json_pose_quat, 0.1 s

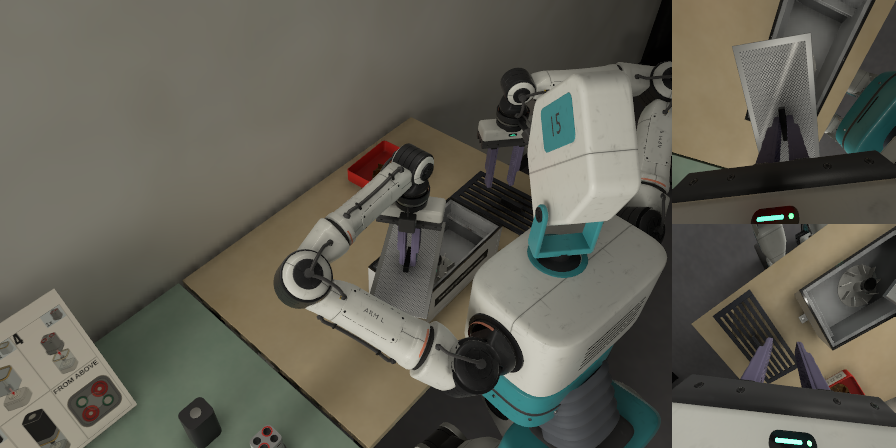R 373 -234 159, 0 1 -100, 55 83 1, 42. L 334 100 164, -1 0 -100, -80 -59 0, 11. Base. Camera -262 704 1147, 57 -40 -72, -62 -78 -5
{"right": {"position": [0.373, -0.234, 0.159], "rotation": [0.002, -0.290, -0.957, -0.005], "gripper": 0.042}, "left": {"position": [0.334, 0.100, 0.164], "rotation": [0.001, -0.893, 0.450, 0.004], "gripper": 0.011}, "base": [0.000, 0.000, 0.000]}

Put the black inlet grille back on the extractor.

{"right": {"position": [0.377, -0.266, 0.154], "rotation": [-0.001, -0.209, -0.978, -0.002]}, "left": {"position": [0.339, 0.067, 0.165], "rotation": [-0.001, -0.855, 0.519, 0.000], "gripper": 0.000}}
